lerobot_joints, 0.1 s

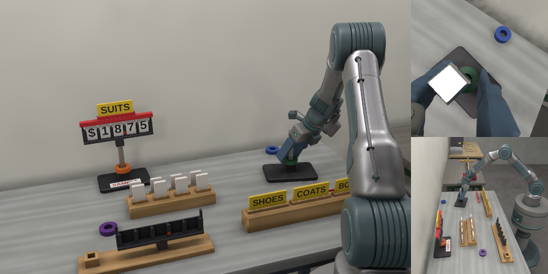R joints 35 44 90 41 29 109, 649 -343 65, 49 4 -87, 4 -100 -3, 49. Torso joints 124. Base. Camera -397 604 747, 79 -46 -40, -52 -86 -4
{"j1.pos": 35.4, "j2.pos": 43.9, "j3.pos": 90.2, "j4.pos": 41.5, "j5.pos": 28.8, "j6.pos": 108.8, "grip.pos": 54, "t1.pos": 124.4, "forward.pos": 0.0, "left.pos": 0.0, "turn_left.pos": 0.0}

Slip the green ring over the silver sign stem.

{"j1.pos": 35.4, "j2.pos": 43.9, "j3.pos": 90.2, "j4.pos": 41.4, "j5.pos": 28.8, "j6.pos": 108.9, "grip.pos": 71, "t1.pos": 124.3, "forward.pos": -0.1, "left.pos": -0.1, "turn_left.pos": 0.0}
